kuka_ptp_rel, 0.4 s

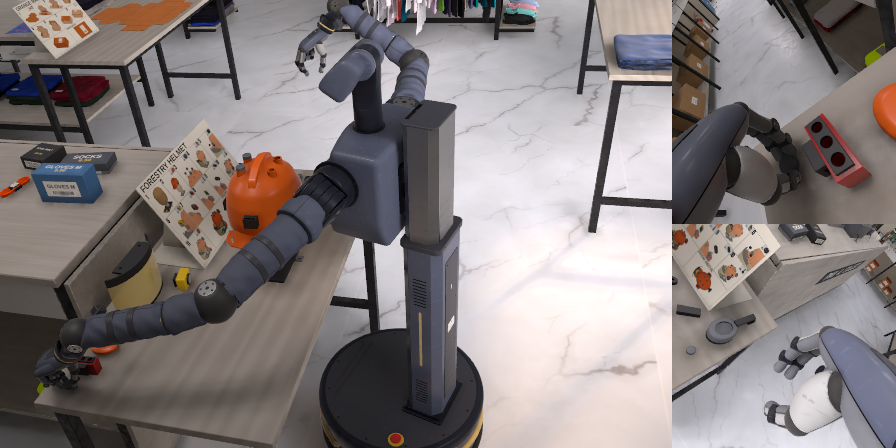R joints 98 74 -65 79 106 -91 -30, 512 -459 327, 0 0 -100, 76 64 0, 33, tips 15 23 124, 24 70 125, 7 71 125, -10 40 66, -21 40 59. L joints 35 75 -37 49 95 -44 -22, 504 727 19, 3 1 -100, -96 -27 -3, 15, tips 14 -31 124, 24 -60 125, 6 -62 125, -10 -41 57, -22 -42 51. Torso joints 595. Base. Camera -665 1247 1163, 46 -67 -58, -86 -50 -9

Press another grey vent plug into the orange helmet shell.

R: PTP_REL {A1 -0.01, A2 0.08, A3 0.01, A4 0.03, A5 0.05, A6 0.01, A7 -0.04}
R: GRIP(32.4)
L: PTP_REL {A1 0.55, A2 1.22, A3 0.16, A4 1.46, A5 -0.57, A6 -1.11, A7 1.32}
L: GRIP(0.1)
L: SET_ring({ring_x 0.1, ring_y -1.0, ring_z -1.0})
